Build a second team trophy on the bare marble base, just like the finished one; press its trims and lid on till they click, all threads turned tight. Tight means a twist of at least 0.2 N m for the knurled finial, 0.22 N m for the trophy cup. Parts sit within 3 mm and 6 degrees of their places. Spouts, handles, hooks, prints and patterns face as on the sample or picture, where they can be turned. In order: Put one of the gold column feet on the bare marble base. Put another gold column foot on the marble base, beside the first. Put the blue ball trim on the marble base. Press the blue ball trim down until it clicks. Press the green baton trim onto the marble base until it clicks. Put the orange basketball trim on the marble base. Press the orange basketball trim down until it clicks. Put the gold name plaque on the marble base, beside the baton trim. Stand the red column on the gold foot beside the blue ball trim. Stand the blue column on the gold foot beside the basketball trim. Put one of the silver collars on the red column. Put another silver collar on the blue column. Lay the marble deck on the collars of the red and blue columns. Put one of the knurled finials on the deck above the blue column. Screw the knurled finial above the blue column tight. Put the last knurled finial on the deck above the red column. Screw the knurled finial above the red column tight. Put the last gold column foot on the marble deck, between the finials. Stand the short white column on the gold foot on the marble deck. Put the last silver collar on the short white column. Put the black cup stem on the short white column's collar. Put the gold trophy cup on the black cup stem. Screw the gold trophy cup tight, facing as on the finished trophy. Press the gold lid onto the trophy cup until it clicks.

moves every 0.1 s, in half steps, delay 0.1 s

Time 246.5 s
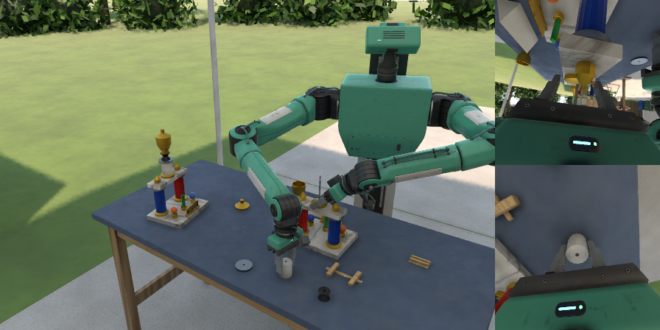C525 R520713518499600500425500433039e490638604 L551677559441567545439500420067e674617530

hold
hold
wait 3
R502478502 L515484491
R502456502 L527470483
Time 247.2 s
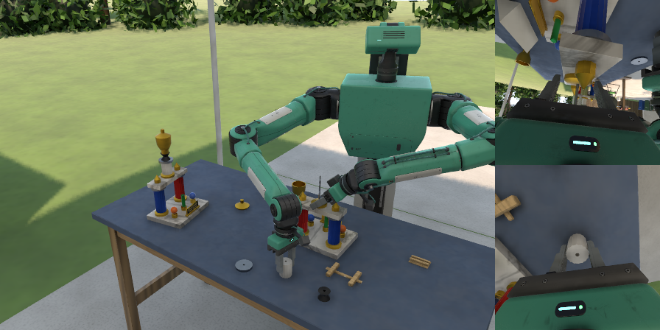C525 R520712518500600500425500433039e490638604 L552676558441568545439500420067e675617530

R503430504 L540458474
R505416507e494458501 L547452471e547480499
R508400511 L558454475495506495500
R513392516500498500500 L568460483490512490510
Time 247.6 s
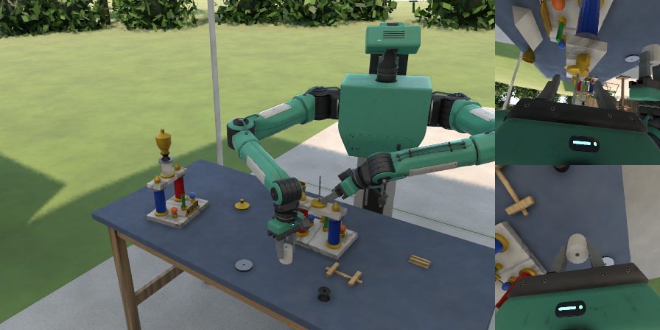C525 R521695519499600500425499433039e488629605 L562666552443569545438500421067e685611530

R517392523500496500500 L579466489487518484500
R519392527500496500500 L590464491484522481500
R522392529502496500500 L594464491480522479500e539444515
R524392528502496500500 L596466492478522480500e538444517
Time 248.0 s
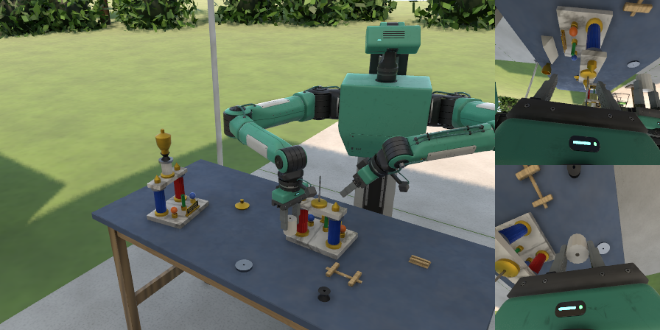C525 R525672524500600500427500431039e486619608 L580659550459580543428499431077e695601532

R524394532500496500500 L598466490478524480500e542450519
R527398536500496500500 L596472490478524480500e542458519
R535408546502494500500 L595478488476524482500e542462521
R543420559502492500500 L595484488477524484500e545468522
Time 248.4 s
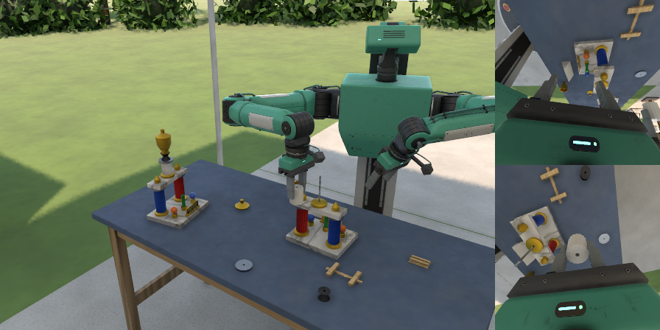C525 R532648534500600500430500428039e485609611 L603653547479592532416499446077e705591537

R554440571500490500500 L595490488477524484500
R562456580500490500500 L593496487475524484500
R562472584502490500500 L593498487473524487500
R560484580502490500500e496486511 L591500487473522487500e556486528
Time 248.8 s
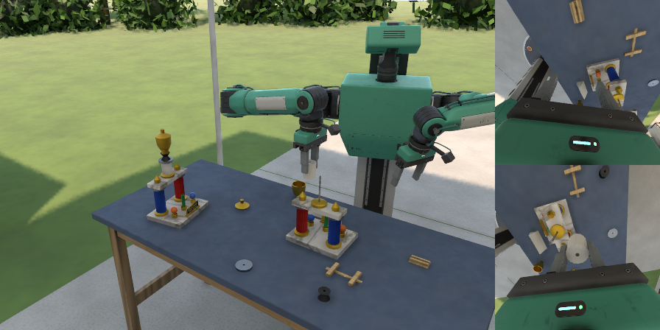C525 R543640548500600500435499424039e483605615 L620652544491598518408499460077e717587542

R551500566502490500500 L589502486473522489500e556488530
R535518546500494500500 L577500488478520492500e554494527
R518532523 L559500491482514493500e542500521
R506534509 L538498495487510494500
